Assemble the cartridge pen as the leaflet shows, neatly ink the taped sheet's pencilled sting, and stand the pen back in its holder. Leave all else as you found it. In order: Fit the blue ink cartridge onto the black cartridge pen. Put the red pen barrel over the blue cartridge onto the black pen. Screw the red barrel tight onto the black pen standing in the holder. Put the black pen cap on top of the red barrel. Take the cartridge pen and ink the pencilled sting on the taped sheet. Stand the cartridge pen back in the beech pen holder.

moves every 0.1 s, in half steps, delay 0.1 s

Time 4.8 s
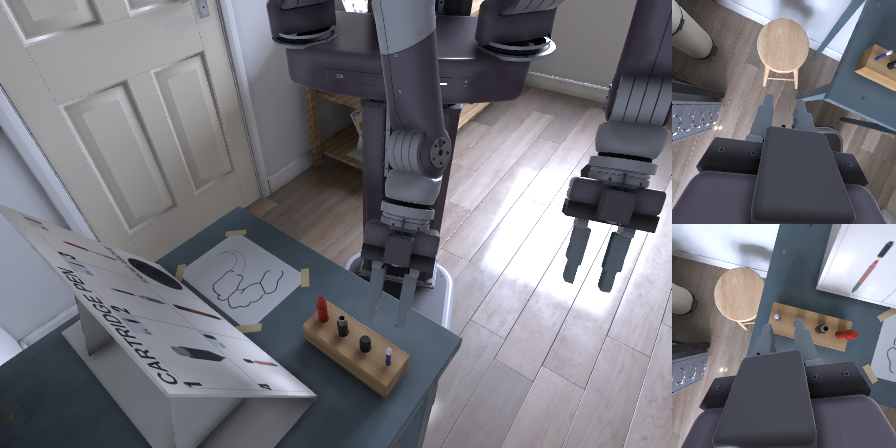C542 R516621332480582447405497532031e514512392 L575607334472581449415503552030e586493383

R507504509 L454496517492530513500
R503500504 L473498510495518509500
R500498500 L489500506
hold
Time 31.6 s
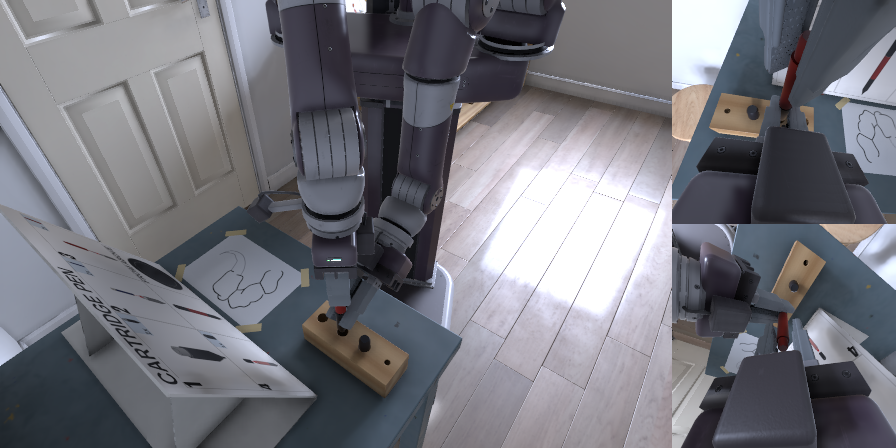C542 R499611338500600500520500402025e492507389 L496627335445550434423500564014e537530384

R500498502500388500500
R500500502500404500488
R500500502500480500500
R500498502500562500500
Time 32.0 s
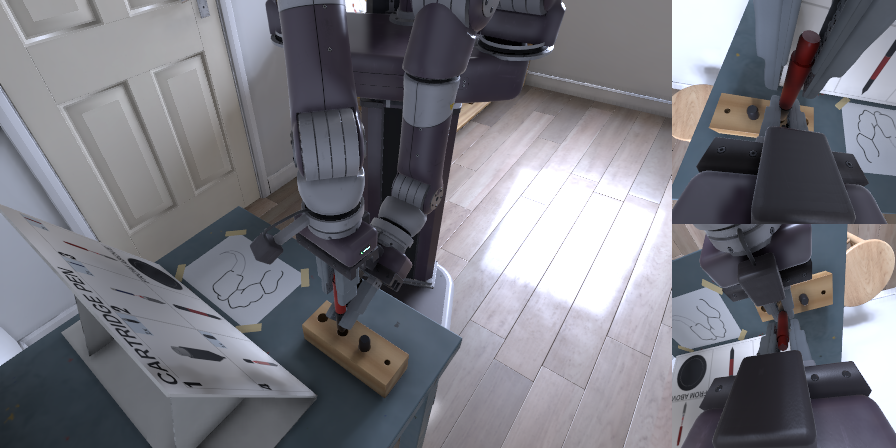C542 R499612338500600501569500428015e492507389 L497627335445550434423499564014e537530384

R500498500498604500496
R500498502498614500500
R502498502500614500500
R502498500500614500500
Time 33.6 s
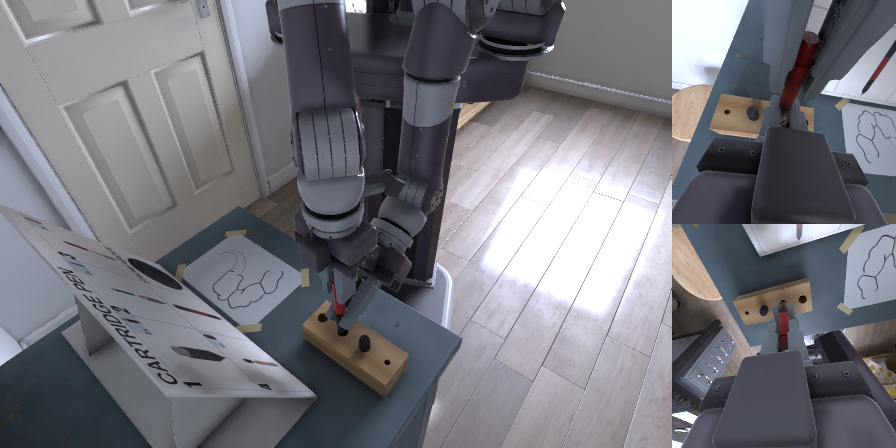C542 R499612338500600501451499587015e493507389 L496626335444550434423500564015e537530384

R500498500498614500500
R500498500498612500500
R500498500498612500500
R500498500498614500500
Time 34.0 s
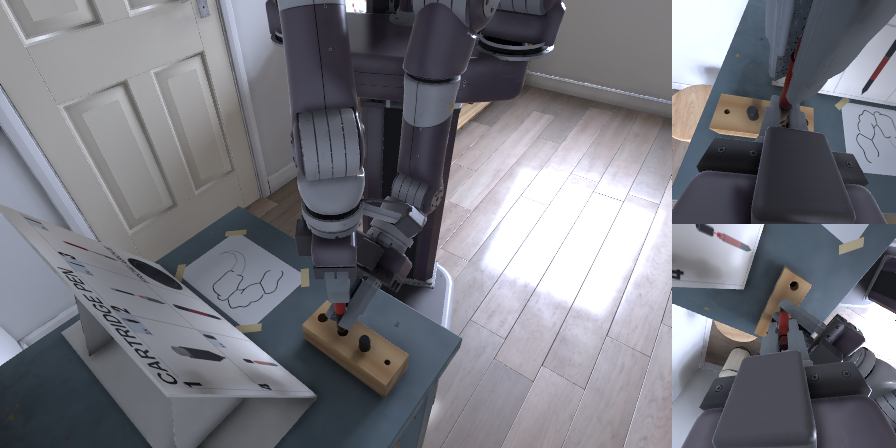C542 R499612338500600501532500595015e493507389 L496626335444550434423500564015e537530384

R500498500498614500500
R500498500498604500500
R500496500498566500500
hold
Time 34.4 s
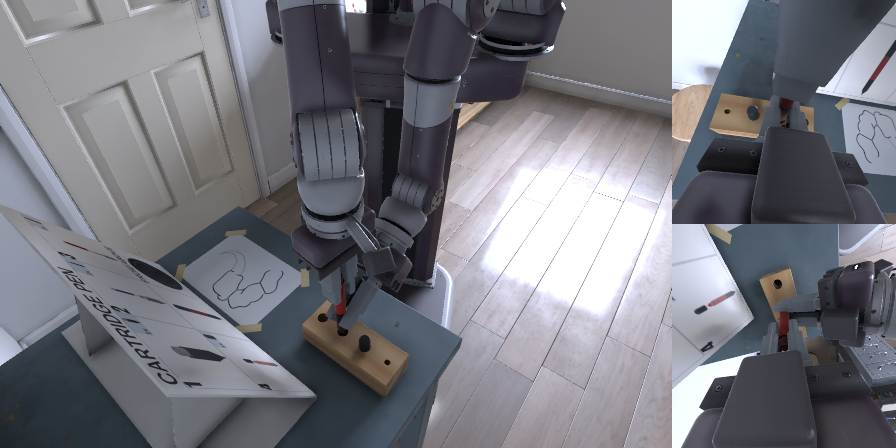C542 R499612338500600501579500561015e492507389 L496626335444550434423500564014e537530384

R502498500498504500500
hold
R500498500498492500510
R500496500498454500500
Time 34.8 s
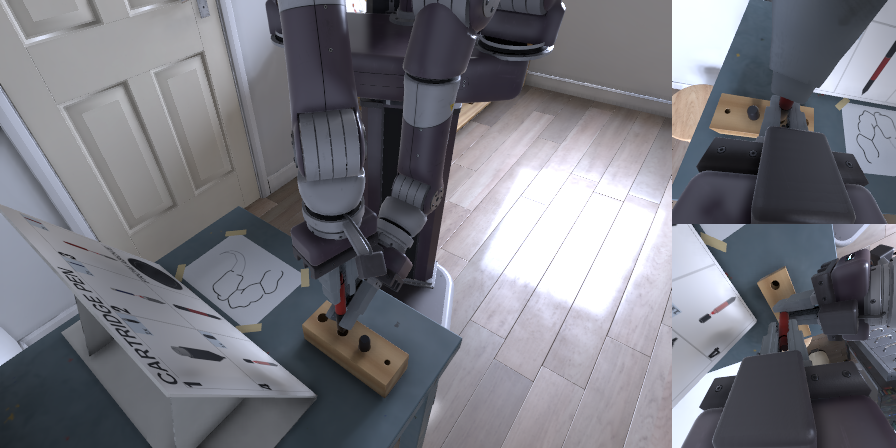C542 R499612338500600500579500561025e493507389 L496627335445550434423500564014e537530384

R500498502498412500500
R500498502500392500500
R500498502500388500500
R500498502500386500500
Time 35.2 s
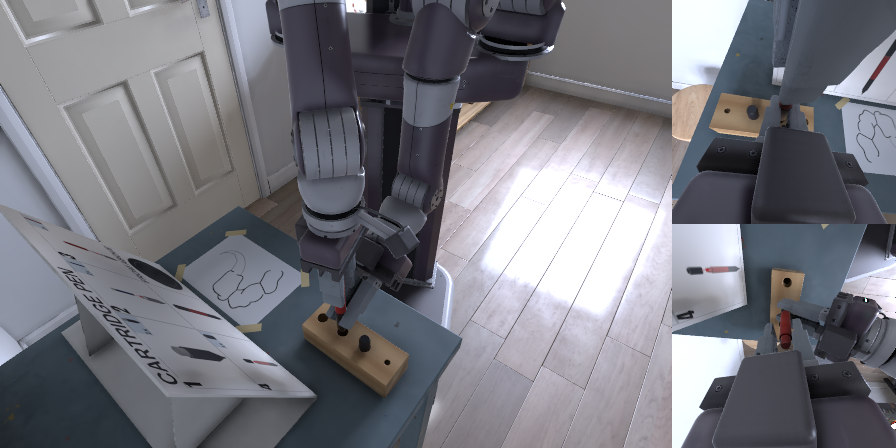C542 R499611338500600500509500600025e492507389 L496626335445550434423500564014e537530384

R501500504500386500500
R500498502500388500500
R500498502500388500500
R500498502500388500500
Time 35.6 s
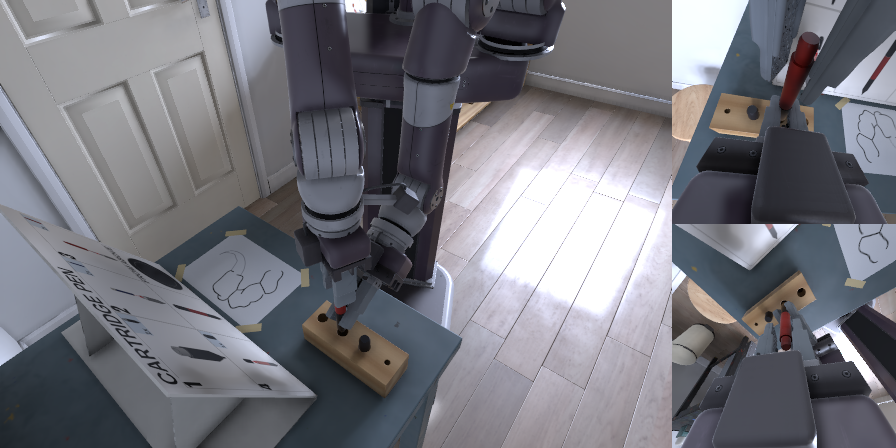C542 R499611338500600500440500580025e492507389 L496626335445550434423500564014e537530384

R500498502500388500500
R500498502500388500500
R500498502500388502500
R500498502500388502500
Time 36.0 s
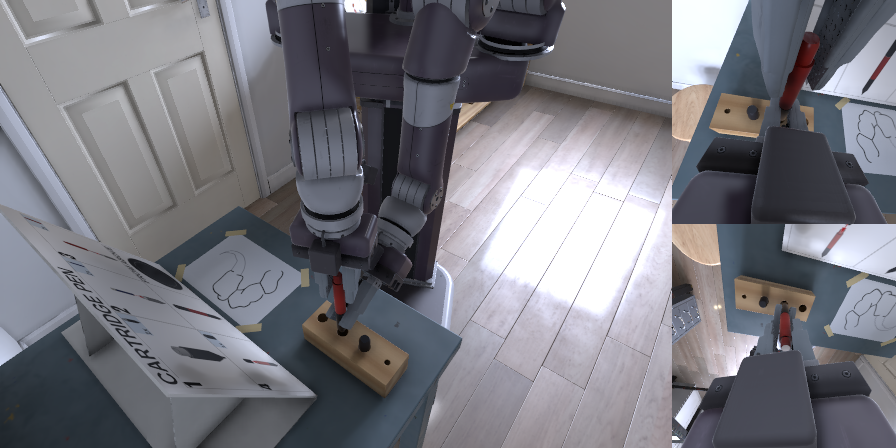C542 R499611338500600500400500510025e492507389 L496626335445550434423500564014e537530384

R500498502500386500500
R500498502500386500500
R500498502500390500500
R501498504500388500500
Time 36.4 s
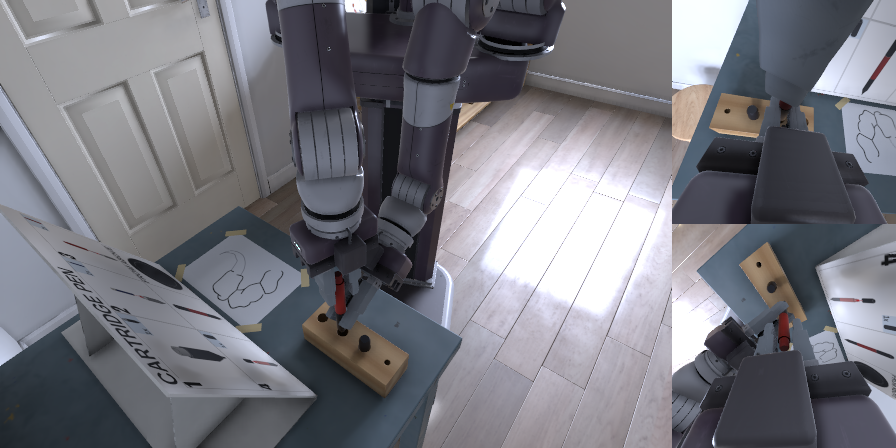C542 R499611338500600500426500432025e492507388 L496626335445550434423500564014e537530384

R500498502500388500500
R500498502500388500500
R500500502500388500500
R500500502498386500500
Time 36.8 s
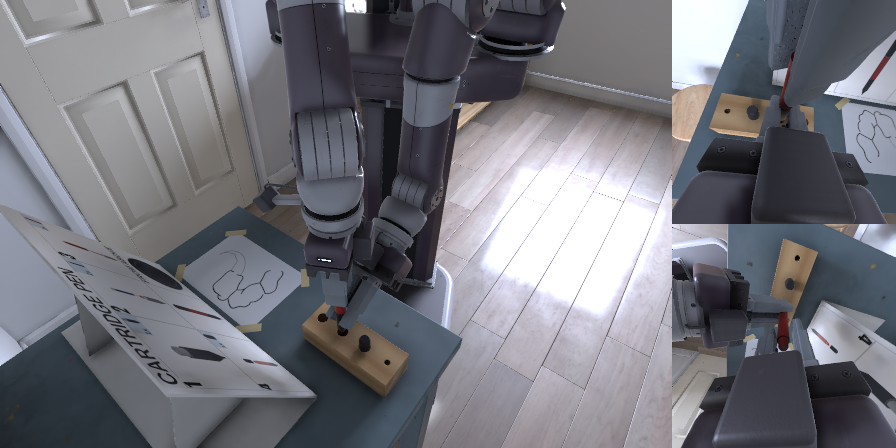C542 R499612338500600501511501401025e492507388 L496626335445550434423500564014e537530384

R500498502498388500500
R500496502500388500500
R500498502500404500488
R500498502500480500500
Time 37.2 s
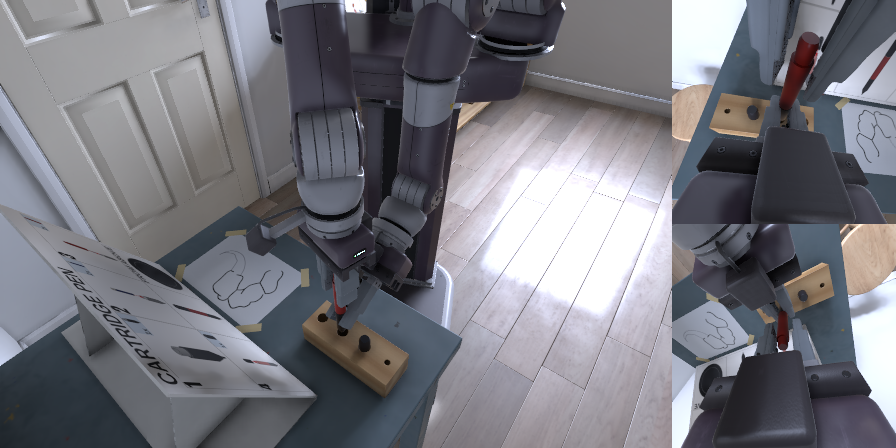C542 R499612338500600501571500430017e492507388 L496627335445550434423500564014e537530384

R500498502498562500500
R502498502498604500496
R502498502500614500500
R502498500500614500500
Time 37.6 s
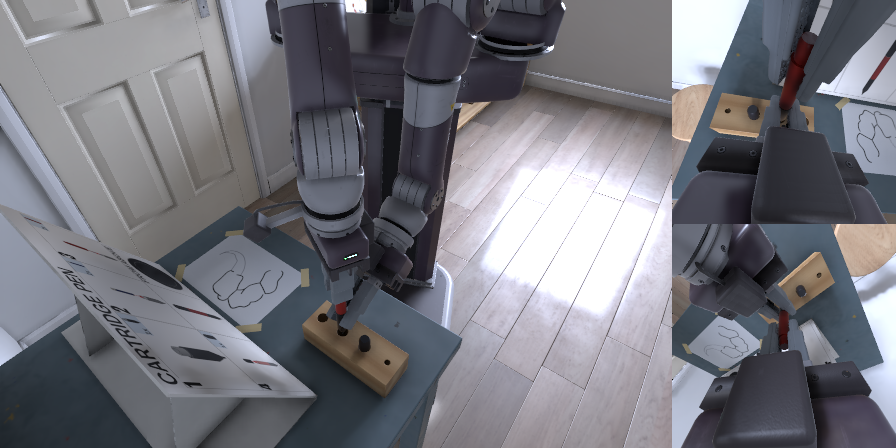C542 R499612338500600501519501402015e493507388 L497627335444550434423499564015e537530384

R502498500498616498500
R502498500498614498500
R502498500498616498500
R502498500498614500500
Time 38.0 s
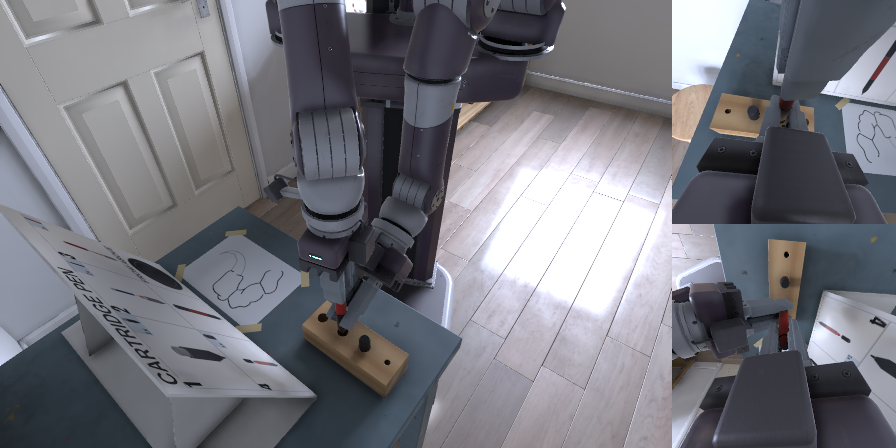C542 R499612338500600501440500420015e492507388 L497627335445550434423500564015e537530384

R502498500498616498500
R502498500498618498500
R500498500500616500500
R500498502500612500500
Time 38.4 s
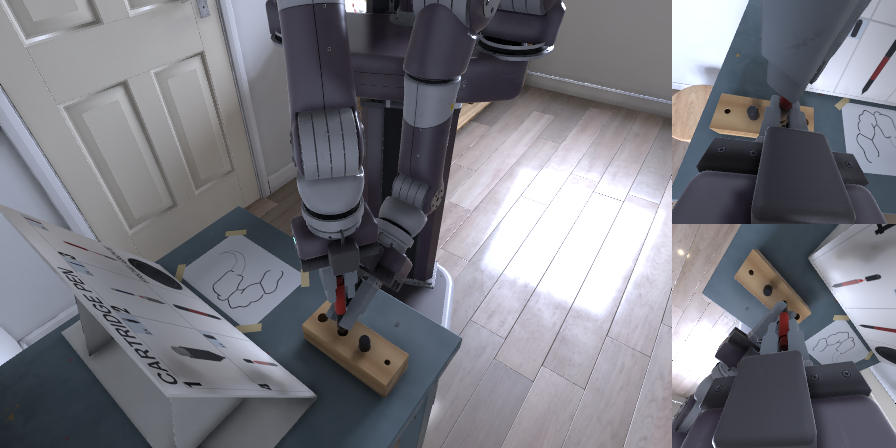C542 R499612338500600501400500492016e492507388 L496626335444550434423500564015e537530384

R500498502498612500500
R500498502498614500500
R502498502500612498500
R502498502500614498500
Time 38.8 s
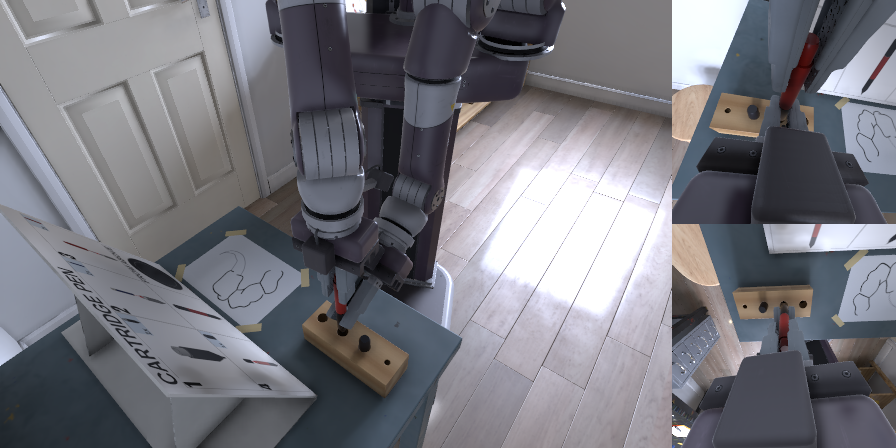C542 R499612338500600500434500575016e492507388 L497626335444550434423499564015e537530384

R502498502500614498500
R502498502498614498500
R502498500498614500500
R502498500498612500500
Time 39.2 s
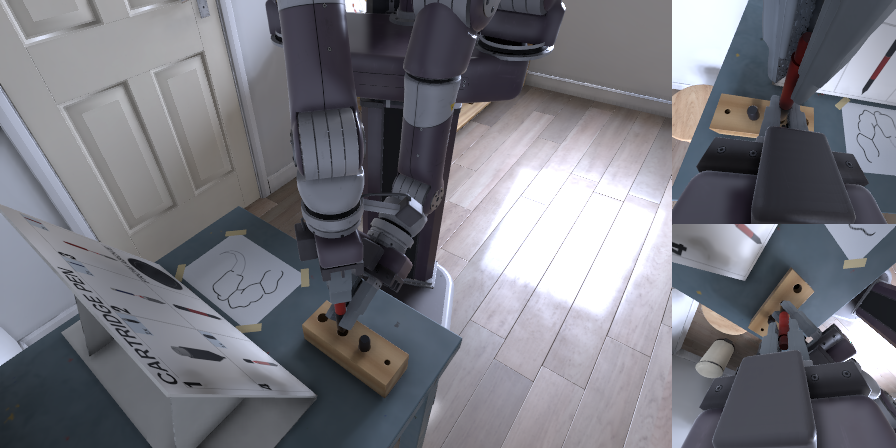C542 R499612338500600500501500600016e493507388 L496626335445550434423500564015e537530384

R500498500498614498500
R500498500498612498500
R500498500498604500500
R500498500498566500500
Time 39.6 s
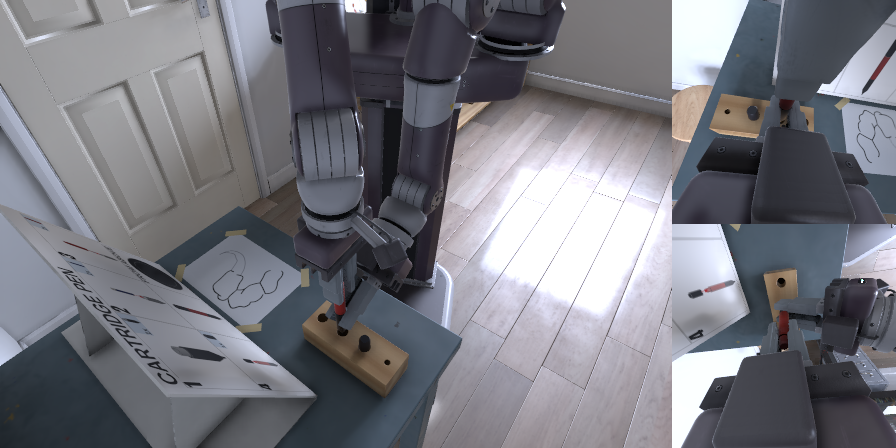C542 R499612338500600501573499568016e492507388 L496626335444550434423500564015e537530384

R500498500498526500500
R500498502
hold
R500498502500492500510
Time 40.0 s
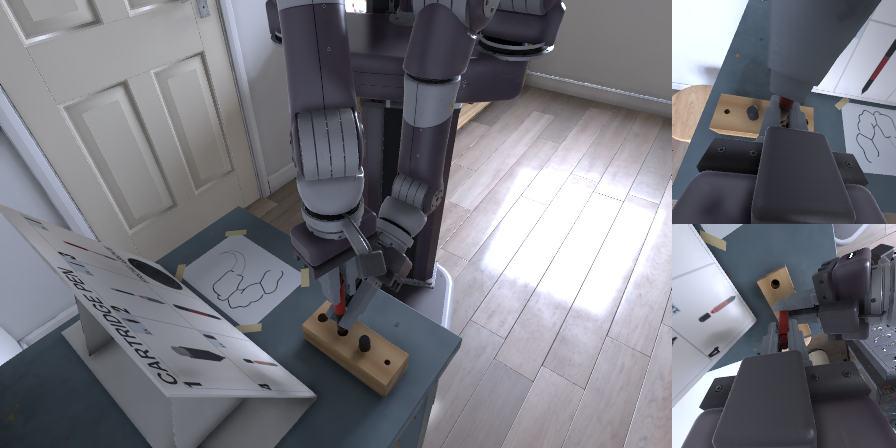C542 R499612338500600500580500559015e492507388 L496626335444550434423500564015e537530384

R500498502500454500500
R500498502498414502500
R500498502498392500500
R500498502500388500500
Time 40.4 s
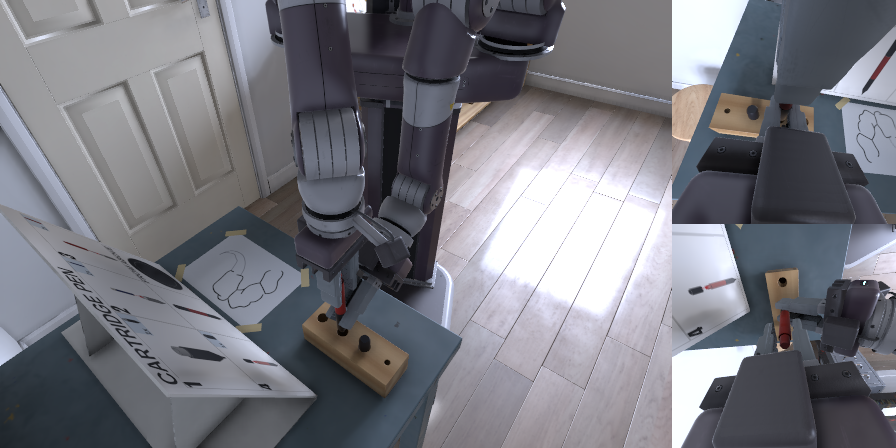C542 R499612338500600500539500592025e493507388 L496627335445550434423500564015e537530384

R500498502500388500500
R500498502500388500500
R500498502500388500500
R500498502500386500500
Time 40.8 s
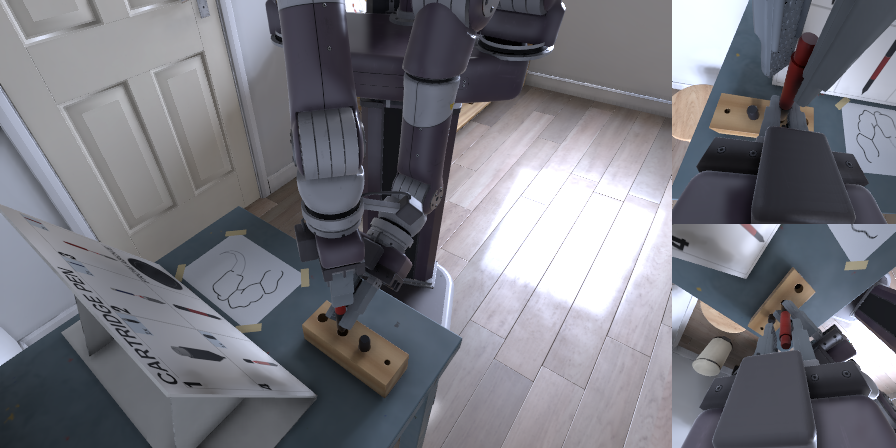C542 R499611338500600500449500586025e492507388 L496626335445550434423500564015e537530384

R500498502500386500500
R500500502500388500500
R500500502500388502500
R500498502500388502500
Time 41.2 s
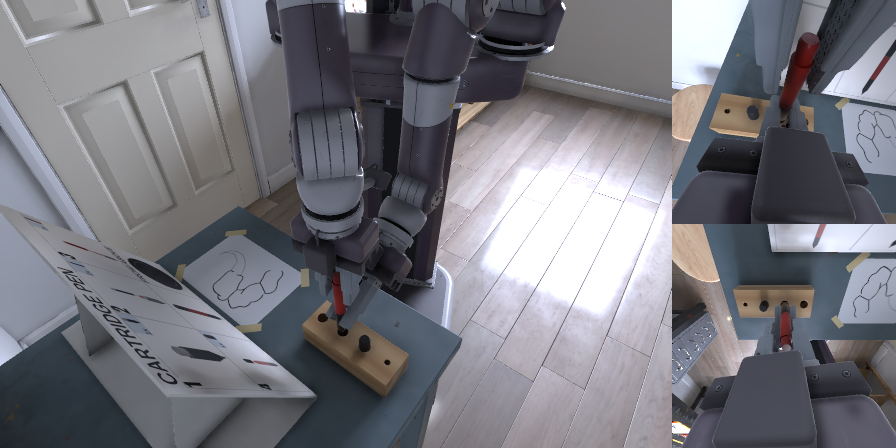C542 R499612338500600500402500519025e492507388 L496626335445550434423500564015e537530384

R501498504500386500500
R501498504500388500500
R500498502500388500500
R500498502500390500500
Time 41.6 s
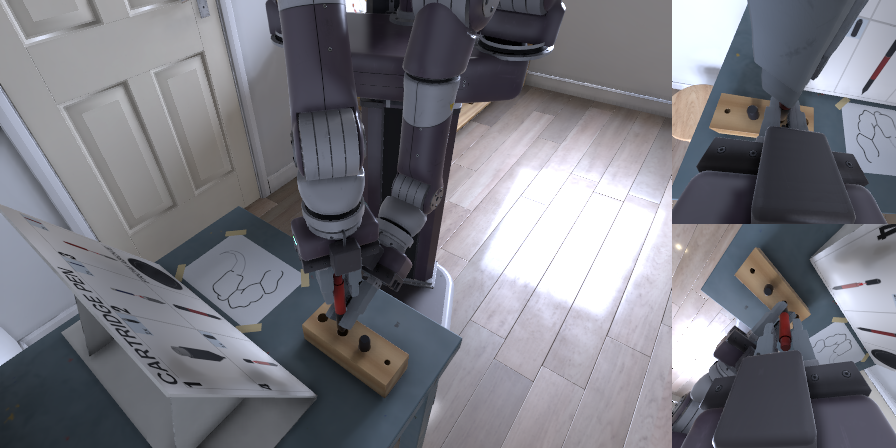C542 R499612338500600500414500449025e493507388 L496626335445550434423500564015e537530384

R498498502500390500500
R500498502500386500500
R500498502500388500500
R500498502500386500500
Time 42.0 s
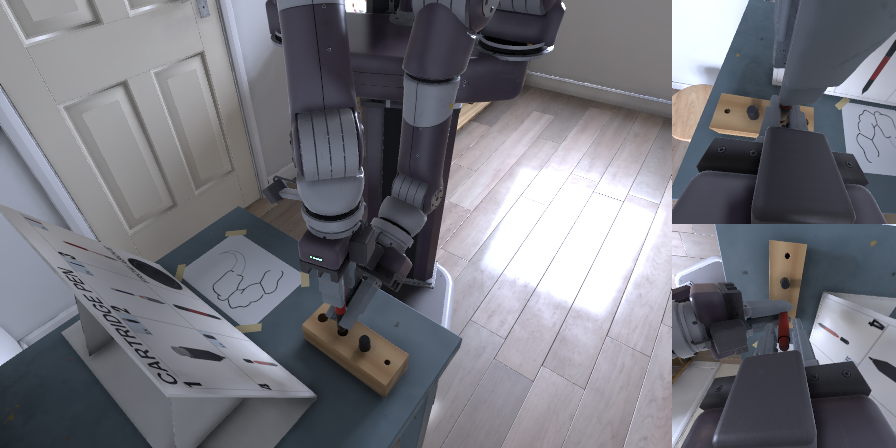C542 R499612338500600501480501402025e492507388 L496626335445550434423500564015e537530384

R500498502498388500500
R500498502498388500500
R500498502500388500500
R500498502500386500500
